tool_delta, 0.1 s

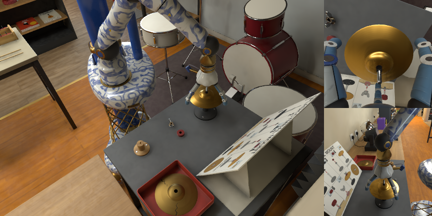R 128 717 736, 0 100 0, 92 0 39, 142, tips 0 -92 141, 80 46 141, -80 46 140. Base. Camera 824, -7 72 69, 100 9 0

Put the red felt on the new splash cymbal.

R500500495t500500500i501500499m500500499
